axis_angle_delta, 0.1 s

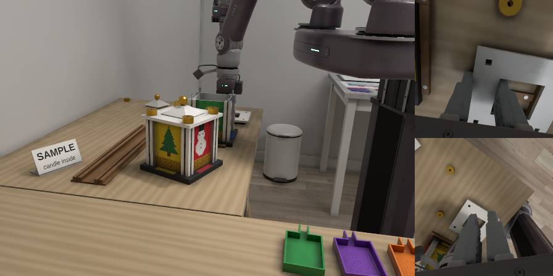R 303 -344 220, 0 0 -100, -86 -50 0, 13. L 315 -181 18, 0 0 -100, -25 -97 0, 31. Base. Camera 452 899 314, -7 -95 -32, -100 7 3

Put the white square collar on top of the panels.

right position: 0.0 0.0 0.0; rotation: -0.99 0.16 0.05 0.1
left position: 0.0 0.1 1.3; gripper: 2.1
base: 0.0 0.0 0.0
